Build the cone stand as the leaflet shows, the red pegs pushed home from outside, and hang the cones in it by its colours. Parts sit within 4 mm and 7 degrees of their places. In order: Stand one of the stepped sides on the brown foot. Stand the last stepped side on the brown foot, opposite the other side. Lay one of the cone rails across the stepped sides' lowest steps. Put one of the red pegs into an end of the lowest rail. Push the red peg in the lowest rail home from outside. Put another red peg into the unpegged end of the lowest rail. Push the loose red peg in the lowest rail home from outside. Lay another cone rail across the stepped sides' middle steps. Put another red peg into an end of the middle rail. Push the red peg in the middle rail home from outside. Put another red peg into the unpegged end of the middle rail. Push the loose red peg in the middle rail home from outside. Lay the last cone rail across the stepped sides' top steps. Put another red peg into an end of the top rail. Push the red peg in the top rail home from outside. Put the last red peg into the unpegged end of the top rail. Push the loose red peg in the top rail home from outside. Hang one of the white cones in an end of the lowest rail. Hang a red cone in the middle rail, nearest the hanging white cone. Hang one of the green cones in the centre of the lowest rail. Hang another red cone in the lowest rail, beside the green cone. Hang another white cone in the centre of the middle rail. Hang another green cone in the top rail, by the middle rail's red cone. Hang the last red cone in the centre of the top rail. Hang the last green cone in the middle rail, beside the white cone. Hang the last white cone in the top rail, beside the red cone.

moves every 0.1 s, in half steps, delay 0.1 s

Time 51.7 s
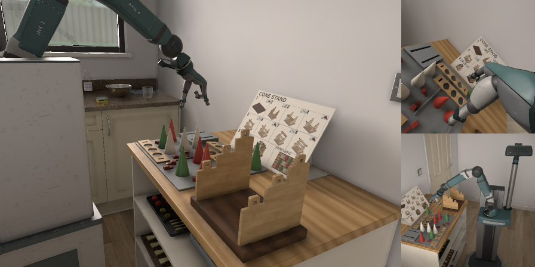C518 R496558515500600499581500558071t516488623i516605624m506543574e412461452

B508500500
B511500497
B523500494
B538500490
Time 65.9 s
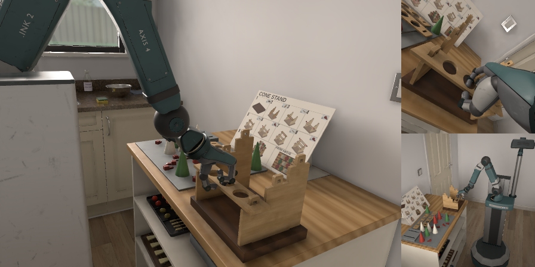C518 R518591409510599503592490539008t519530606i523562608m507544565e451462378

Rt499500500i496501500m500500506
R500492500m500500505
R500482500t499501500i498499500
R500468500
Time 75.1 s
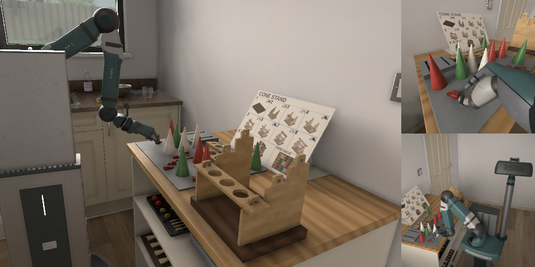C518 R451610556534573560588497454011t515529624i515565625m506544575e410487536

hold
hold
R500500498
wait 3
R502504507502500499500
R506510516503498497500
R509514521503496497500
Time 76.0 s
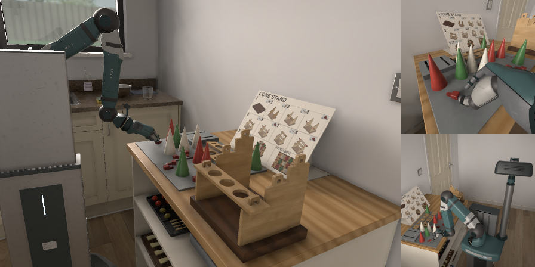C518 R451610555534573560588497453011t515529624i515565625m506544575e411488536

R511516521
R510514519502498499500
R508508516502498499500t500504500i500497500
R503504511500498500500
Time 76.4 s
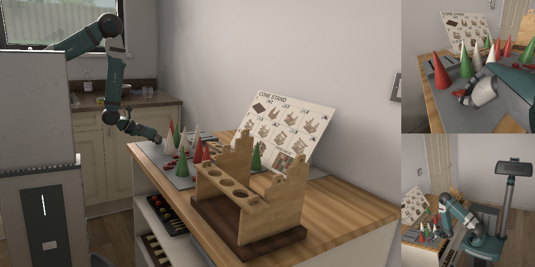C518 R453614560534571562589496455011t515529624i515565625m506544575e413492539

Rt500504500i500497500
Rt500504500i500497500
Rt500501500i500498500m500500499
Rt500503499i500496499m500500497
hold
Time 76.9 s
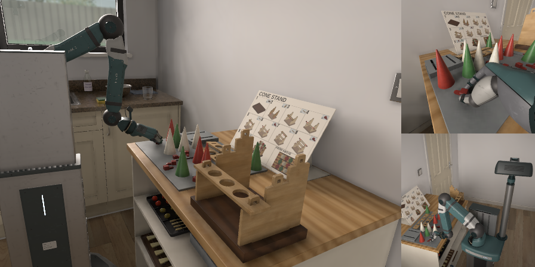C518 R453614562533571563590496456006t515532624i515563625m506544574e413492540

R500500500491496504500t500506499i501494499m500500497
R501498502482488508500i501495499m500500497
R505496505464476514500m500500497
R507494506449462516500m500500497
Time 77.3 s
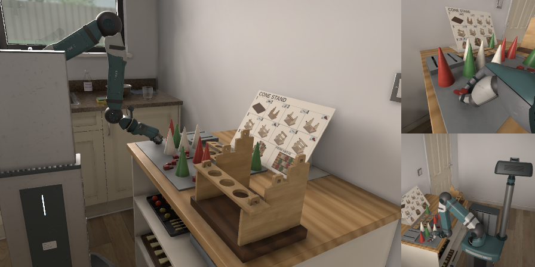C518 R453614562529575559592496460005t516533624i516562625m507544570e411490540

R506494508441450514500m500500497
R506494510440442510500
R503496511442438502500
R500496510446434495500
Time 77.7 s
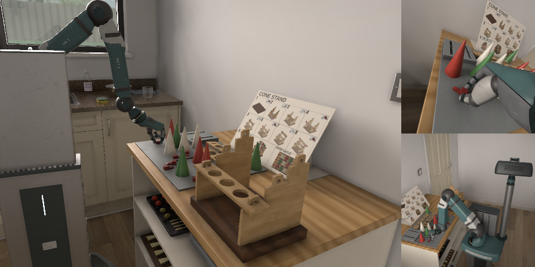C518 R454614562504597525600495501005t515533625i516562626m507544567e403480539

R498498510447432489500
R496500509450432484500
R494502509454432477500
R494502507458436471500
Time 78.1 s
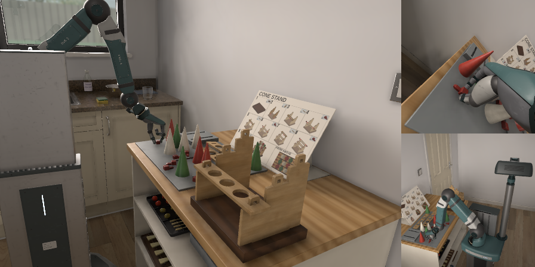C518 R454614562510599491587496550005t515533625i516562625m507544567e401478540

R493502504467452474500
R495502503480468481500
R498502501490484489500
R500498502
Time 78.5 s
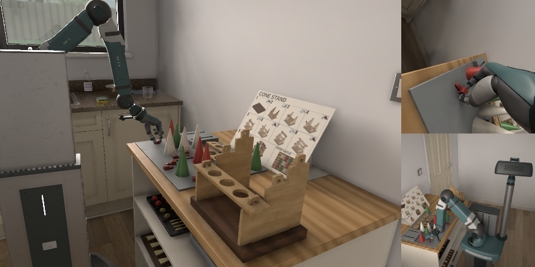C518 R453614563532592477566496575005t515533625i516562625m507544567e401479543

R500484500
R500466498
R507440498500502502500
R515414496501504502500
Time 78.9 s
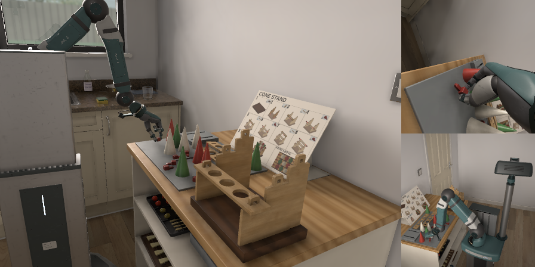C518 R454609563533592477566496575005t515533625i516562626m507544567e399477542

R522392493501506502500
R525382490501506502500
R525382490501506502500
R523394491501506502500
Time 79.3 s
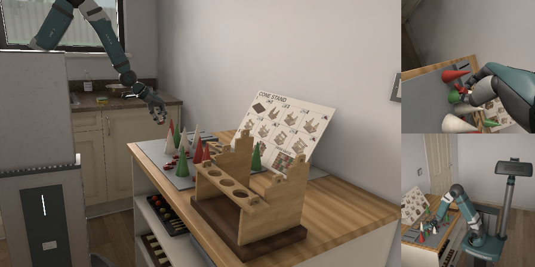C518 R458586561530592476569496573005t515533625i516562625m507544567e383464535

R520420495
R514450495500504500500
R507476498500502500500
hold
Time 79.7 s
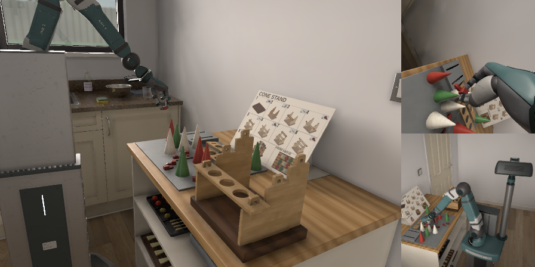C518 R461571560529593476571496571005t515533625i516562626m507544567e371459530

hold
hold
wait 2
B494500499
B484500498
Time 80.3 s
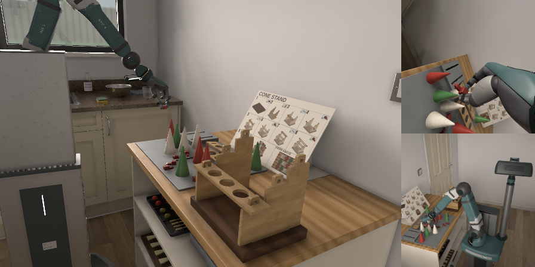C518 R462571560529593476571497571005t515533625i516562626m507544567e371459529

B473500497
B462500495
B453500494
B445500493
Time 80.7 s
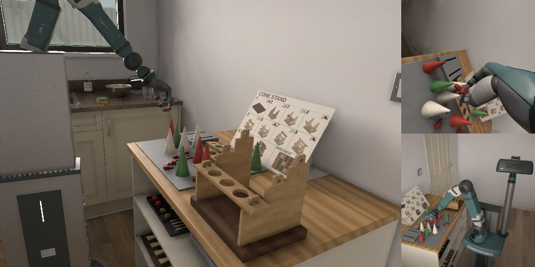C518 R467571547528593475571497570005t515533625i516562626m507544567e375459520

B439500493
B434501492
Rt501505498 B432501491
B432501492
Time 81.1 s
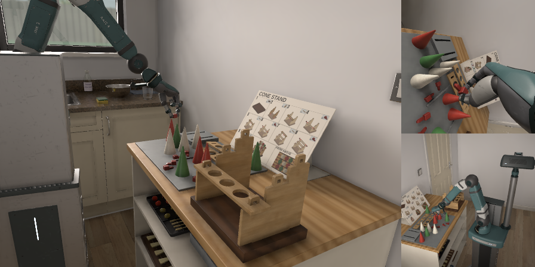C518 R478571520528593475573496568005t515533625i516562626m507544567e385459496

B433500494
B437500494
B443500493
B450501493
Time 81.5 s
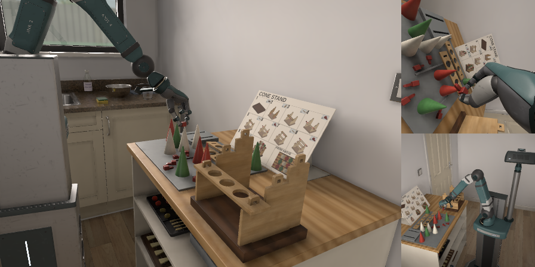C518 R489571492527593475574496567005t516533624i516562626m507544567e395459469

R500500502 B459500495
B469500497
B480500498
B490500498
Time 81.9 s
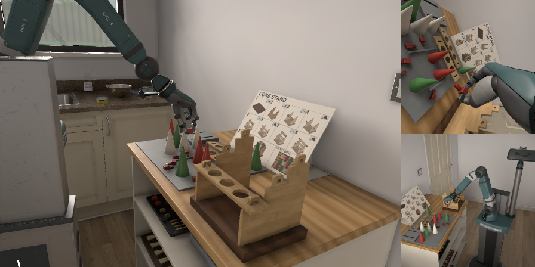C518 R495571475527593474575496566005t516533624i516562626m507544567e402459452

B493500499
B487500499
B475500499
B464500498
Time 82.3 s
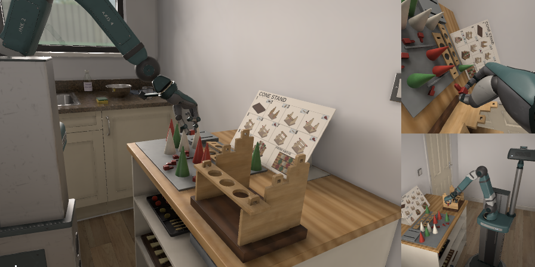C518 R496571472527593474576497565005t516533624i516562626m507544567e403459447

B454500497
B446500497
B439500496
B435500496
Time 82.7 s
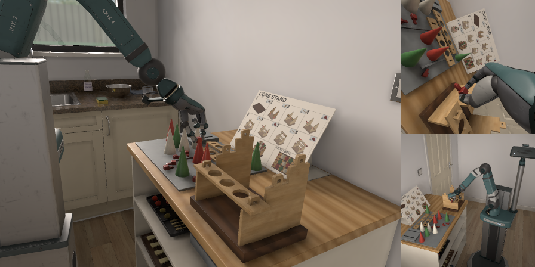C518 R503571451527593474576497565005t516533624i516562626m507544567e409459430

B432501495
B432501495
B432500497
B435500499
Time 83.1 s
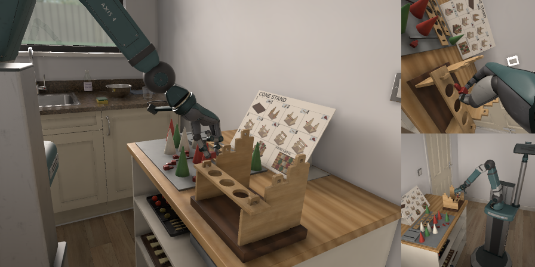C518 R513571421526593473577497564005t516533624i516562626m507544567e418459403

B440500497
B448500496
B456500497
B465500497
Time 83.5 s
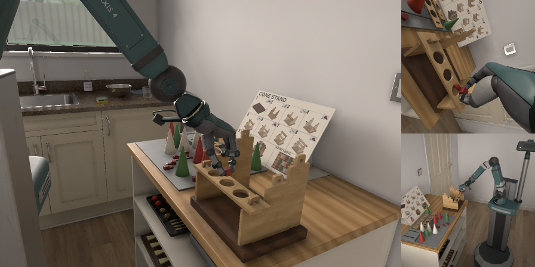C518 R520571397526593473577496563005t516533624i516562626m507544567e426459378

B476500498
B487500499
hold
hold
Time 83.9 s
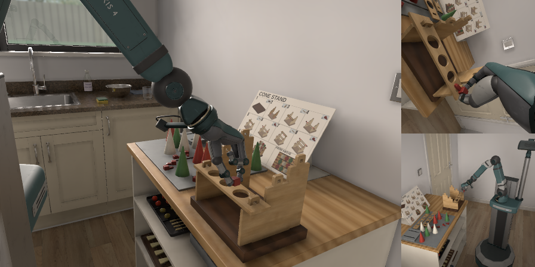C518 R523571388526593473578496563005t516533624i516562626m507544567e430459367

hold
hold
hold
hold
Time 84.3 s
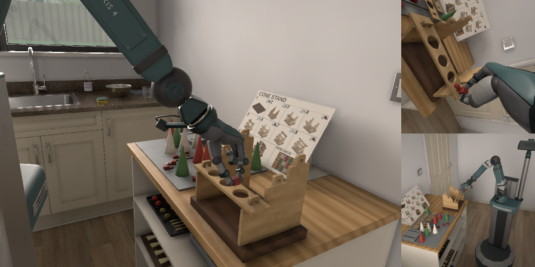C518 R523571388526593473578496563005t516533624i516562626m507544567e430459367

R512502495502504500500t501506499i500493498
R528506486503508503500t501511497i501489496m500500499
R553512476505514505500t502513497i502487496m500501498
R572518468507520506500t501513496m500501498
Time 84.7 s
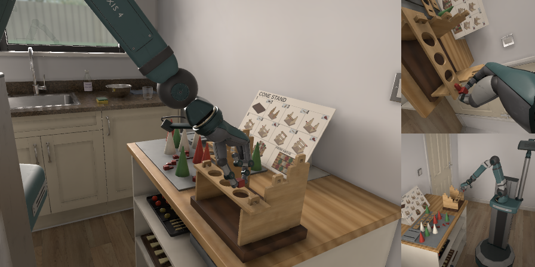C518 R527572387524593473580497560004t516533624i515561625m507544566e432459367

R570522467507520504500m500501498
R556526474508516502500m500500498
R530528485504508501500
R512528493
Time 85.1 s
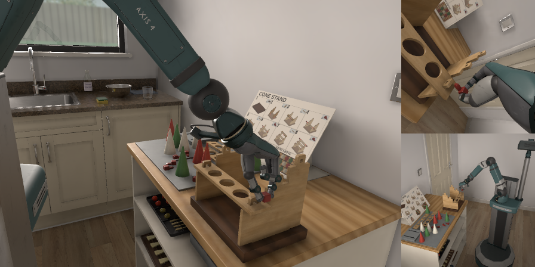C518 R540577381517596476587497549004t516534624i515561625m507545563e444465367

R503516497
hold
R498500500
hold
